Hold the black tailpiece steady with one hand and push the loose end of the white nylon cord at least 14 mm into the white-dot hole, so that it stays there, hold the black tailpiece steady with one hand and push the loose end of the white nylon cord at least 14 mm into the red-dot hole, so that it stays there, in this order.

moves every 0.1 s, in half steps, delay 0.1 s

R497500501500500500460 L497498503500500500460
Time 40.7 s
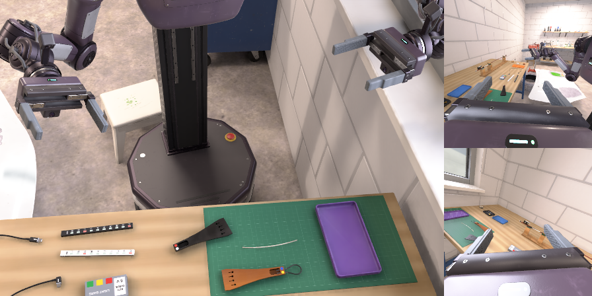C550 R439646378554507416425459448110e406689492 L567636413407507465465505594110e614629521

R500502500503500497460 L494504498501500498460
R505506498510498495460 L491512489502500494460
R513514492521496488500 L481524475504500489500
R520524486534496480500 L469540460506500481500
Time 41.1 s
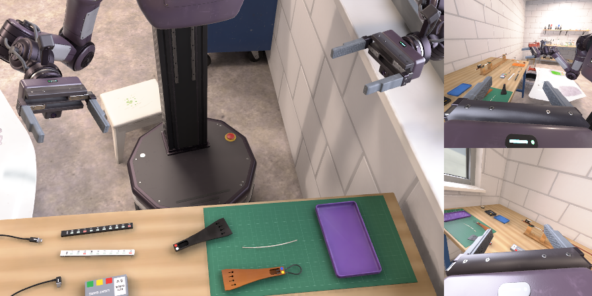C550 R441648377556511418424467443102e403689489 L565639410407511465465505594096e614630517

R525532481546496476460 L463552447508502475460
R530534481553496474460 L461558440512502472460
R530536481556500473463e451468434 L460562438512500470460
R529536483558502473500e447460438 L458564437510500470463
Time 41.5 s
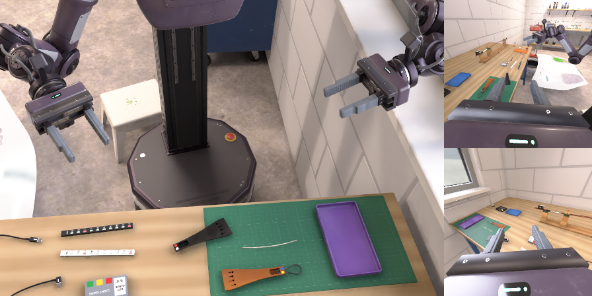C550 R447654372561527426423501436052e397686480 L558650399410529468467504594046e613631503

R531534483557504475500e444450436 L458564437510500470500
R531534483556506477500e444442434 L458566437511500468500
R531536483560510480500e449436432 L461566436511500468500
R532536481562512481500e459430427 L461564436512500470500
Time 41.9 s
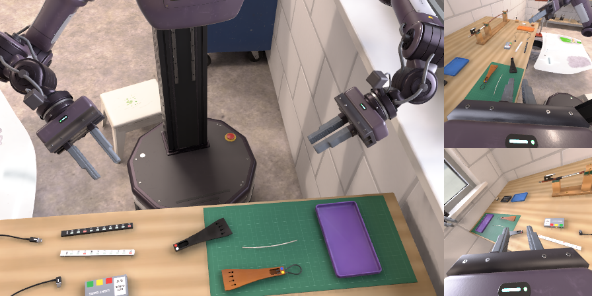C550 R454663368565546440424541449036e385675466 L549665384419552472469503595016e607629484

R532534481561514483500e477434425 L461564436512500470500
R531534483560516487500e490436425 L463564436510500470500
R530532485558518490500e500438426 L462562438510500470500
R529532484558520492500e515446427 L463562441510500470500
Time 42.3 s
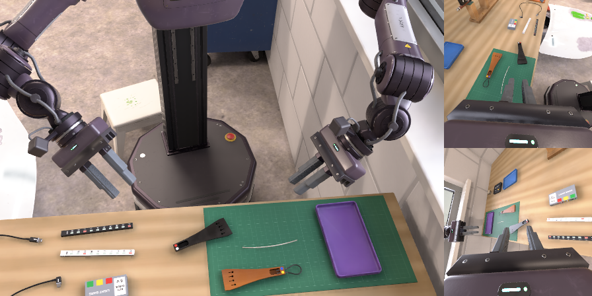C550 R461671363566563458427566483036e379661450 L541680370433571478470501596016e593625463

R529530484555520493500e528456429 L468554447509500474500
R528528486552522497500e538462433 L473548455508500477500e363486430
R529528489551522500500e545466435 L479540463506500481500e364496447
R530530487552524503500e555462432 L486526474505498487500e388510468
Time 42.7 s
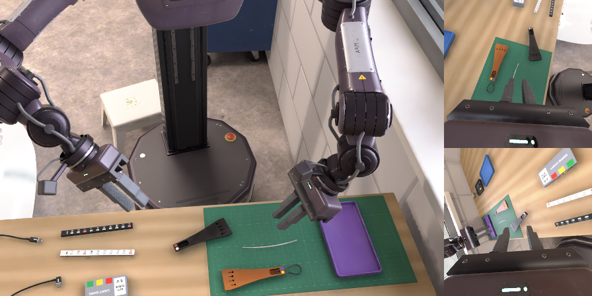C550 R467678359563574476430567524036e384650436 L534692358447584485471500596016e568621446

R532530488553526505500e563456433 L490508486501500492500e423516484
R534530486554528508500e571450434 L494502498
R532530486554528510500e581442435
R530530487550528513500e591432438
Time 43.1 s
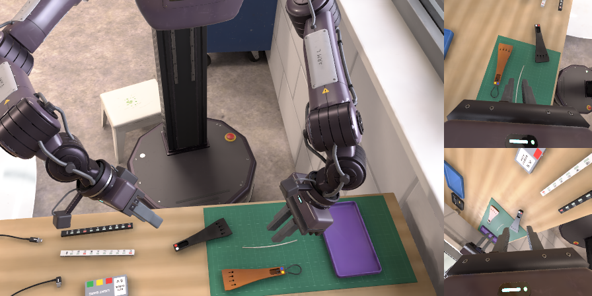C550 R474686355557582497436546562036e396641422 L532694354452587486472500596016e551622442

R527526488547528516500e604426449
R518520489537524517500e604434462
R513516492525518513500e598450474
R511516498524516510500e615460485
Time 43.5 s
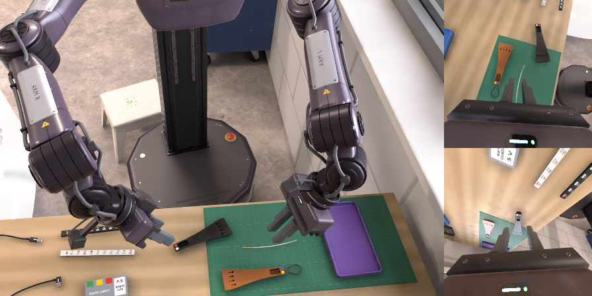C550 R479692352549586515447516583036e416626411 L532695354452587486472500596016e551622442

R512516502520514509500e622476491
R510508497514512509500e609490502
R504500499e572498506
R501494504501502503500 L499498508
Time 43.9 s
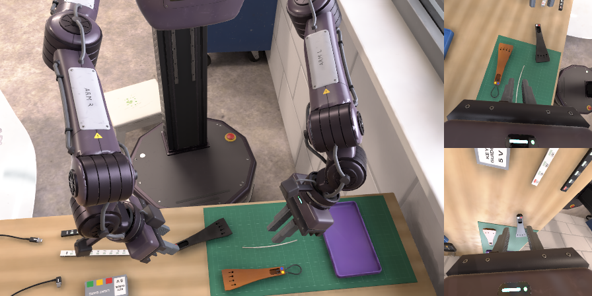C550 R481694350545586522455500589036e438620409 L532695354452587486472500596016e551622442

hold
hold
R499500510
L501498509
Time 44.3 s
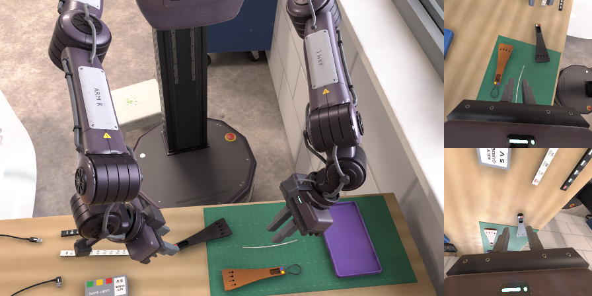C550 R481694349545586522455500589036e441620410 L532695353452587486472500596016e551622442

L501498509500500500495
R502502513 L497502509
R505510516499500502500e492504499 L493508508e506506502
R509520518e480506497 L489520509e510508501
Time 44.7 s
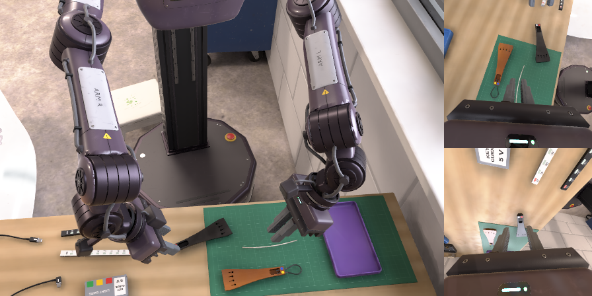C550 R482695350545587522455500589036e441620410 L532695354452587486472500596011e551622442

R514526522499500504500e471510498 L487528508498498499500e500516500
R515530524e473510499 L482534509
R514530522497498501500 L482534509
R511526518497498501500 L482530509
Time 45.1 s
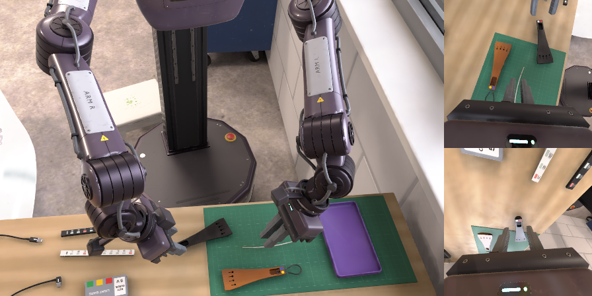C550 R485702353543588522454500589036e433622409 L528703354452587485471500596011e551626442

R507524515 L487524508
R502518511e506506500 L492516506
R502512507e508500501 L494508506
R500506506 L495504509
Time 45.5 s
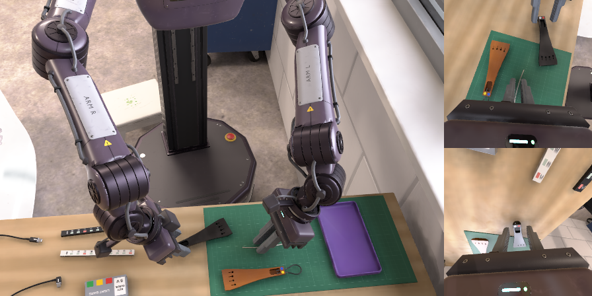C550 R486707354542588522454500589036e431623409 L525708353452587485471500596011e548628442

R500504506 L499502508e497506501
Le500504500
hold
hold
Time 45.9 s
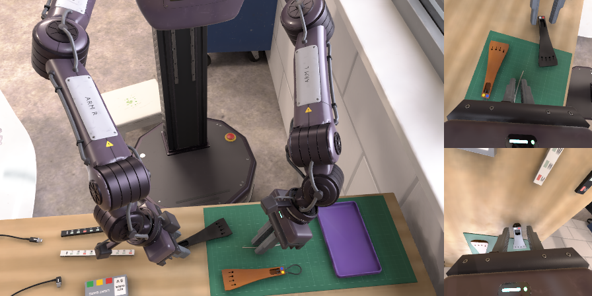C550 R486707354542588522454500589036e432624409 L525708353452587485471500596011e549629442

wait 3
R499498508
R501496511
R501496511
hold
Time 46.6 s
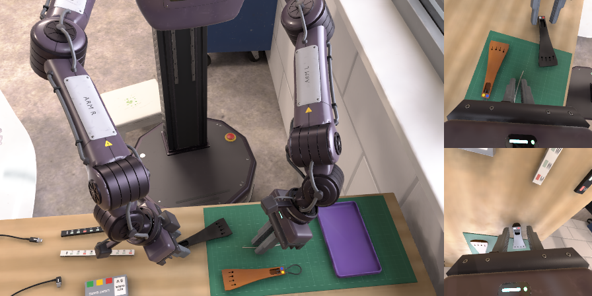C550 R486707355542588522454500589036e430624409 L525708353452587485471500596011e549629442

hold
L501500509500500500497
hold
hold
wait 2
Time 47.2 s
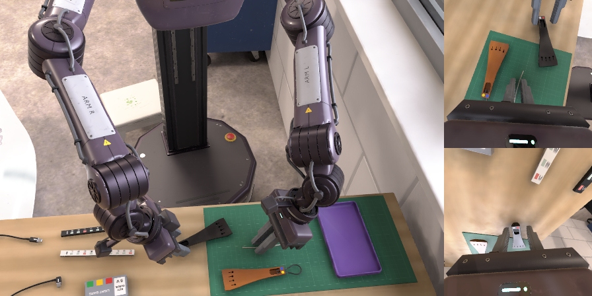C550 R486707355542588522454500589036e430624409 L525708353452587485471500596008e549629442

L500500506500500500497
hold
hold
R500498506
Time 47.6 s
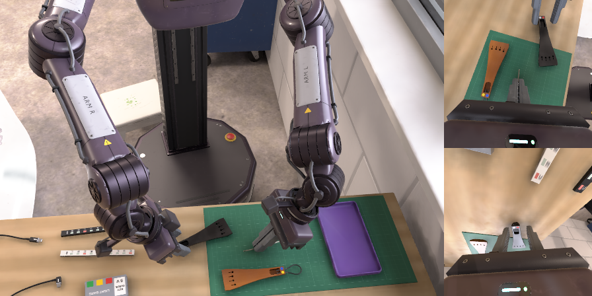C550 R486707355542588522454500589036e430624409 L525708353452587486471500596001e548629442

hold
hold
R500500500499500502464
R501502498
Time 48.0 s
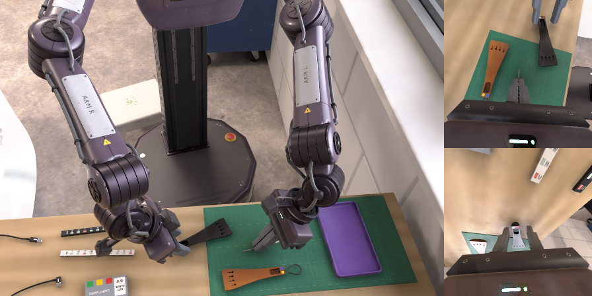C550 R486707355542588522454500589036e431624409 L525708353452587486471500596001e548629442

R502500501
hold
hold
hold
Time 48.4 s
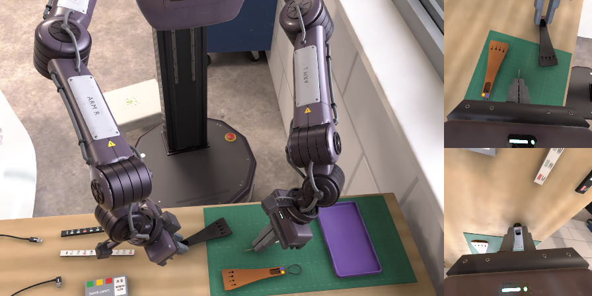C550 R486707354542588522454500589017e432624409 L525708353452587486471500596001e548629442

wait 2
R500492506 L500494506
R500486506 L500488506
R500476506 L499476508
R500468506 L499466510
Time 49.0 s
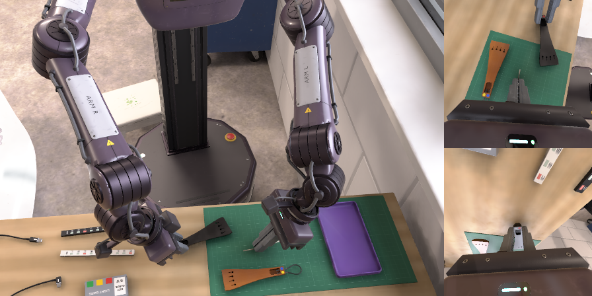C550 R486706354541588521454500589017e432623409 L525707353452587486471500596001e549628442

R499464508 L501462509
R499466508e500478500 L501466509
R500476506e502480501 L501474509
R500484506e508488501 L499482508
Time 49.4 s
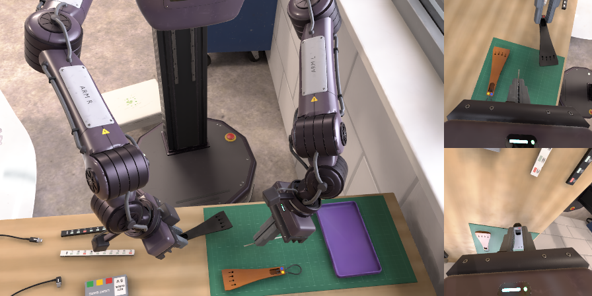C550 R486699354541588521454500589017e429619409 L525700353452587486471500596001e552623442

R500490506e513498498
hold
hold
hold
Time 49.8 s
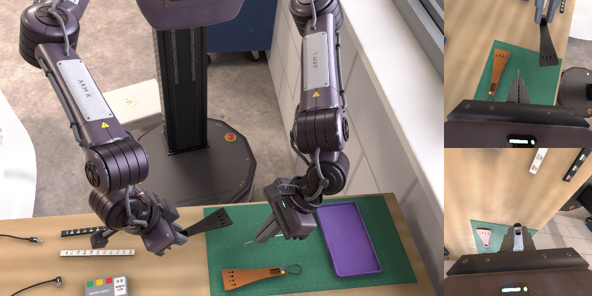C550 R486697354542588522454500589017e429617409 L525698353452587486471500596001e552622442

hold
L501496509
hold
hold
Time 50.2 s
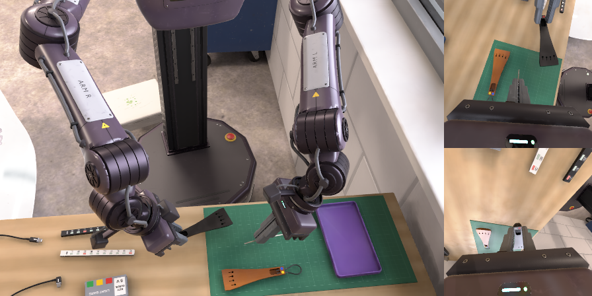C550 R486697354541588522454500589017e429617409 L525698353452587486471500596001e552622442

hold
hold
R502494507499496497500 L499492508502494501500
R504486508496490492500 L497482509506488502500
R505476510491480489500 L494466511511478506500
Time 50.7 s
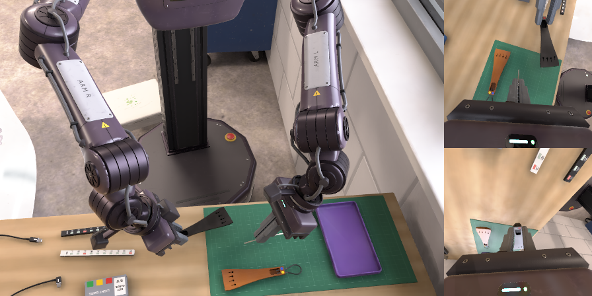C550 R486697354542588522452501588017e429617409 L525697353452587485468498595001e552622442

R506468513489472483500 L492454512516468508500
R508462513486464480500 L491448514520462509500
R511458512484460478500 L490448516521460512500
R513462513482460477500 L488452515523460512500
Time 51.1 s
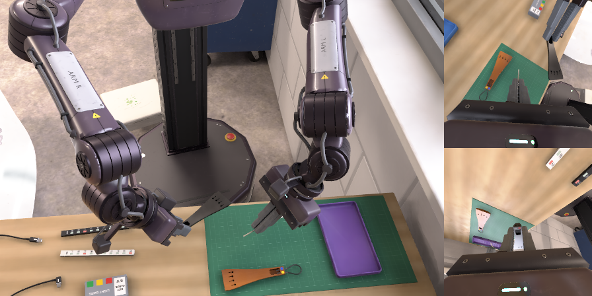C550 R487690356548584524434517573017e425613409 L523687354451586484446484583001e554618442

R511468512481462476500 L491458514524460510500e499484502
R509470511481462475500 L487460514524458510500e511486504
R511470512479462474500 L488462515524458510500e511488504
R513472513479462474500 L488464515525458513500e509488503
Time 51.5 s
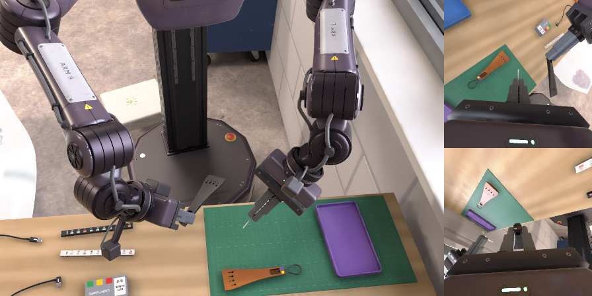C550 R490682357556577529420542543017e421609410 L520677356449584484424464554001e559613443

R511470512479464474500 L489462513525458513500e508486503
R511470512477464473500 L490462511525460513500e506484502
R509472511476464473500 L489462513526460511500e504484501
R509470511476466473500 L489462513526460511500e502486501
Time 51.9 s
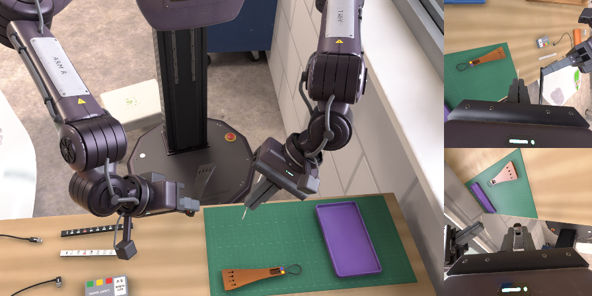C550 R492677359562571532422561516017e419608411 L518670357446583484417450525001e562611445

R511468512476468473500 L490464511525460513500e500490500
R513470513474468472500 L488464511525460513500e498492499
R511472510474470472500 L490462511526460511500e494488500
R509470510472470469500 L490462511526460511500e496488501
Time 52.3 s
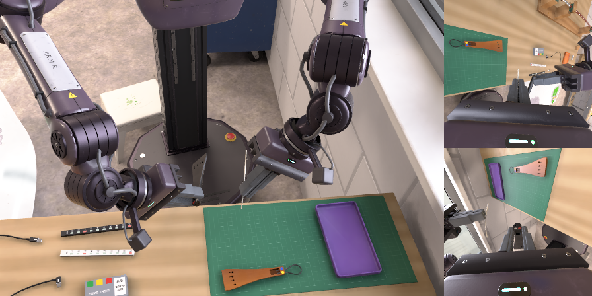C550 R495670361569563536439577480017e415606412 L515661358444581482421442483001e565607446

R509468510472470469500 L488462511527460514500e497486501
R509470511472472471500 L488462511527460514500e495480502
R511472512472472471500 L490462511528460512500e495482502
R511470512471474469500 L490462511528462512500e495484502
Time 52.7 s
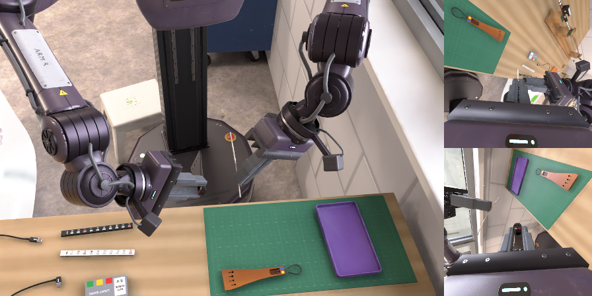C550 R496664362573556538462581455017e412606413 L513654359442580481434441453001e566604447

R509468510469474468500 L490462511527462514500e493482502
R509470510469476468500 L490464511529460514500e492488499
R511470510471478469500 L488462511529460514500e490488499
R511470510469478468500 L490462511530462512500e489484501
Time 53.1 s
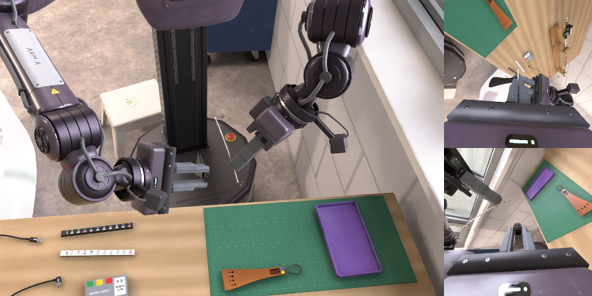C550 R499657364579546541495571430017e408607414 L510644360440578481462451421001e567600448

R509470510467478467500 L490462511528462512500e489484501
R509470511469480468500 L489464509527462514500e491484501
R509470511469482468500 L490464509529464514500e489480502
R509470510467482467500 L490462511529464514500e487484500
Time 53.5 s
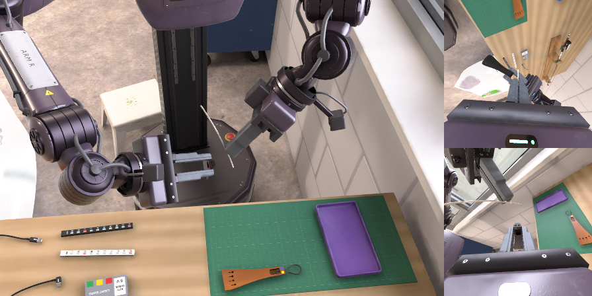C550 R500651365582538543520552417017e406608414 L508637361438576480488465407001e567597449

R509470510467484467500 L490462511530462512500e487486500
R509472510468486470500 L490464511530462512500e489482502
R509476510473488474500 L488462511529464514500e487482502
R506480508481492481500 L490464509531464515500e485484501
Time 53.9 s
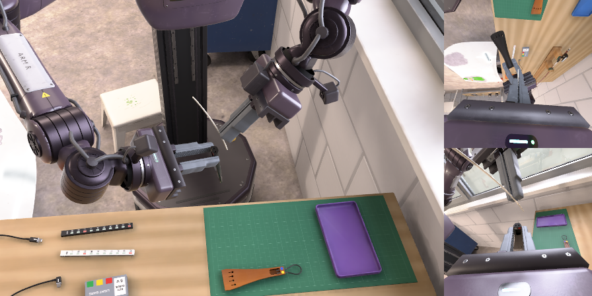C550 R502646367584529545539524411017e404610415 L505629363437575479517488402001e566593450

R504486506487494487500 L489466509529466514500
L487478506524472510500
L485494506518478508500e491498497
L486510504509488505500
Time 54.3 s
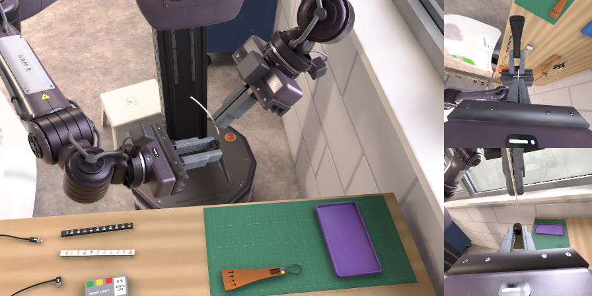C550 R503643367585526546544513411017e404611415 L502623363435573479540510409001e564591451

L490520505503494503500
L496524507
L501522509500500500500
L502516507
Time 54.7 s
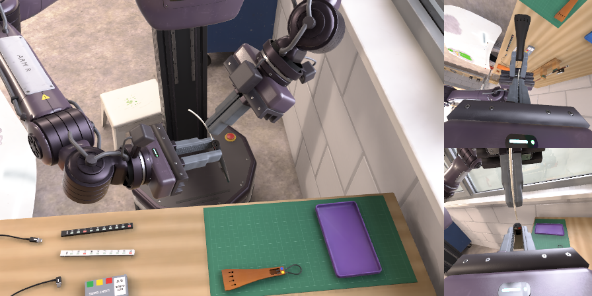C550 R503643367585526546544513411017e404611415 L500628363435573478544513411001e567593451

L502508505
hold
L502500507
hold
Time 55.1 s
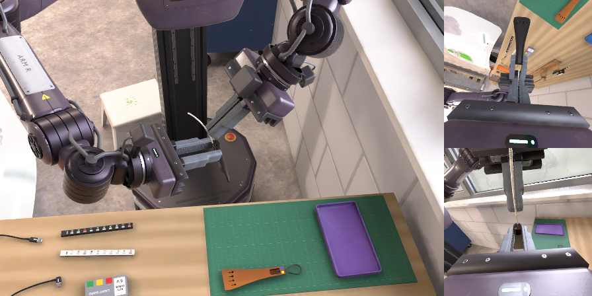C550 R503643367585526546544513411017e404611415 L500629364435573478544513411001e568595451

L501500504
hold
hold
R501498503 L502498507
R502498501 L501498509
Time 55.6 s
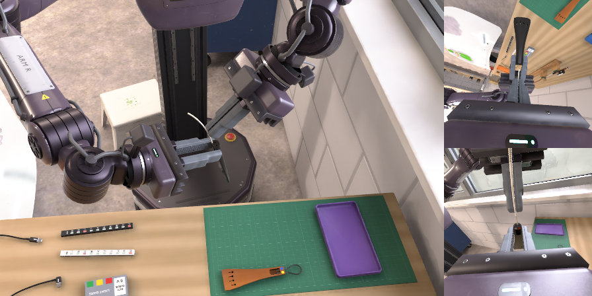C550 R503643367585526546544513411017e404611415 L500630364435573478544513411001e568595451

hold
L502500505
hold
hold
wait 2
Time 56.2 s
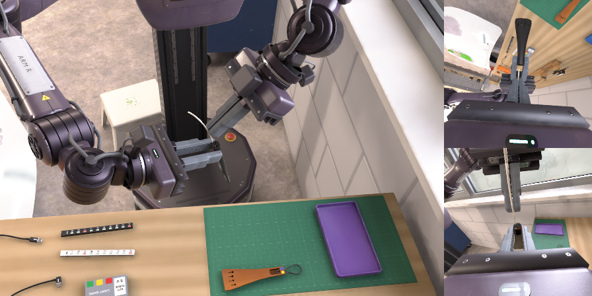C550 R503643367585526546544513411017e404611415 L500630364435573478544513411001e569595451

L502500505
L504502508
L506502508
L506504508
L504504506
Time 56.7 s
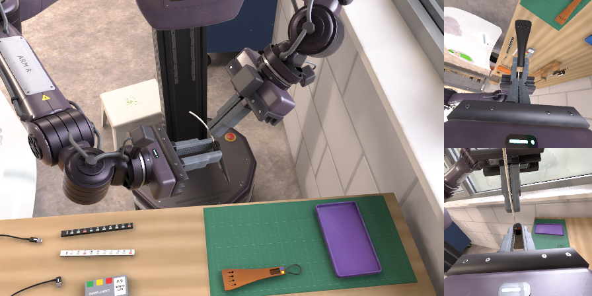C550 R503643367585526546544514411017e404611415 L501630365435573478544513411001e570596451

L504502506
hold
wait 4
L501500504
L500502506
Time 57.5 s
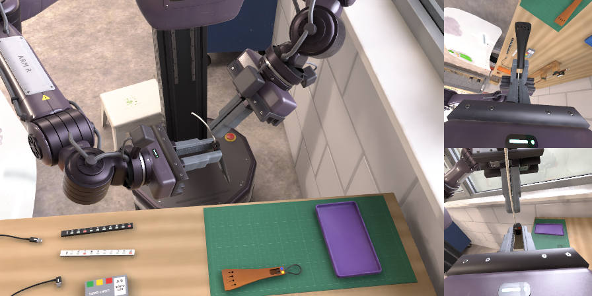C550 R503643367585526546544513411017e404611415 L501631365435573478544513411001e571596451

L502504507
L502506507
L504510508
L506514506
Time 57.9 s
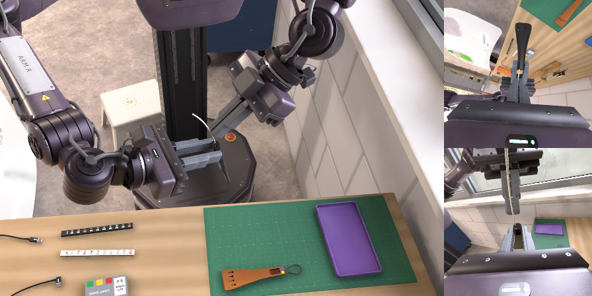C550 R503643367585526546544513411017e404611415 L501632366435573478544513411001e572597452

L506516506
L506516508
L504512508
L502506507
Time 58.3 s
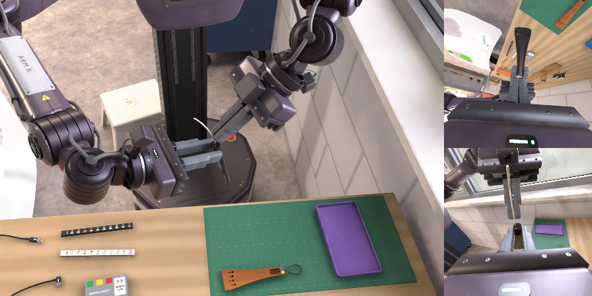C550 R503643367585526546544514411017e404611415 L502636366435573478544513411001e574600452

L502502505
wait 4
L501500504500500500523
hold
hold
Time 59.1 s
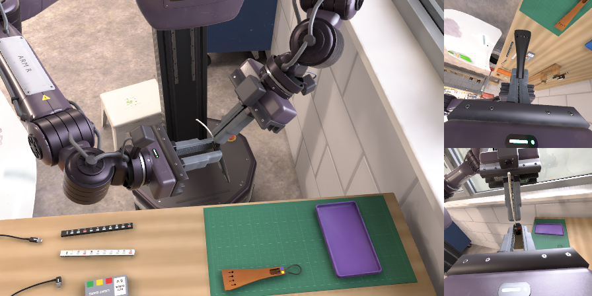C550 R503643367585526546544513411017e404611415 L503637367435573478544513411001e575600452

hold
hold
hold
L502496505
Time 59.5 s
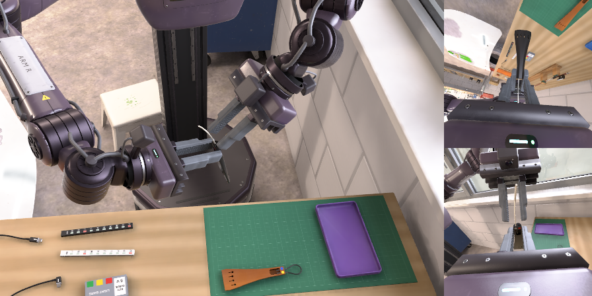C550 R503643367585526546544513411017e404611415 L502637367435573478544513411024e575600452

L504494506
L512488508
L520482511498500499500
L524478510492502497500
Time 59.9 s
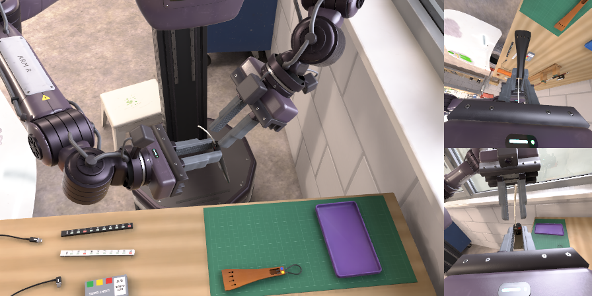C550 R503643367585526546544514411017e404611415 L504635367435573478544513411024e576599453

L525478508480504495500
L520480505467506491500
L515486501458508488500
L510488497451508483500
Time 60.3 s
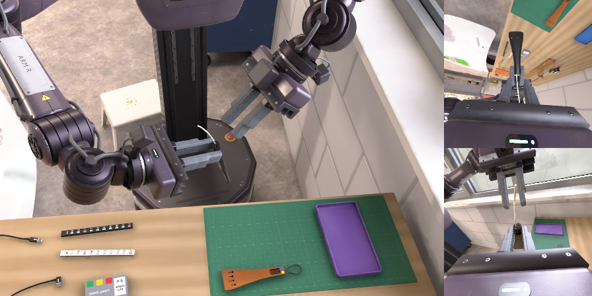C550 R503643367585526546544513411017e404611415 L509631368438571467541494409024e584600458

L506490496448508480500e536504529
L506490496447508476500
L508488496448506474500
L508486494448504472500
